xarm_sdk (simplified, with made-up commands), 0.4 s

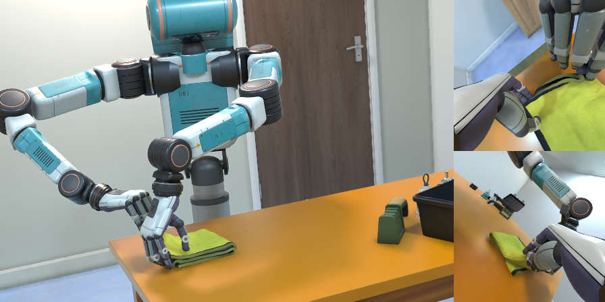R 509 -122 53, 27 51 -82, 38 72 58, 0, tips 13 57 118, 23 60 122, 5 43 120, -12 48 120, -28 50 106. L 619 -73 26, -14 40 -91, -41 81 42, 40, tips 15 -20 122, 21 -75 123, 4 -75 123, -13 -75 119, -27 -77 107. Camera 1951 49 507, -98 1 -20, 3 99 -10
right.set_servo_cartesian([509.2, -122.0, 52.9, 144.9, 0.2, 152.0])
right.set_gripper_position(0)
right.move_thumb(13.5, 56.9, 117.8)
right.move_index(23.3, 60.1, 122.4)
right.move_middle(4.9, 43.1, 120.4)
right.move_ring(-12.4, 47.9, 119.9)
right.move_little(-27.7, 49.8, 106.1)
left.set_servo_cartesian([618.8, -73.2, 25.9, 155.2, 2.8, -154.4])
left.set_gripper_position(364)
left.move_thumb(14.7, -20.2, 121.8)
left.move_index(20.8, -74.9, 122.9)
left.move_middle(4.0, -75.1, 122.7)
left.move_ring(-12.7, -75.3, 119.3)
left.move_little(-27.5, -77.3, 107.3)

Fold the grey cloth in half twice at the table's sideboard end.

right.set_servo_cartesian([509.3, -122.0, 52.9, 144.9, 0.2, 152.0])
right.move_thumb(21.9, 84.6, 96.6)
right.move_index(19.8, 35.7, 113.3)
right.move_middle(5.0, 35.7, 116.3)
right.move_little(-27.6, 49.6, 106.4)
left.set_servo_cartesian([616.5, -69.4, 30.8, 155.1, 2.7, -154.5])
left.set_gripper_position(366)
left.move_thumb(14.8, -19.9, 121.8)
left.move_index(20.9, -75.1, 122.9)
left.move_middle(4.1, -75.2, 122.7)
left.move_little(-27.6, -77.4, 107.0)
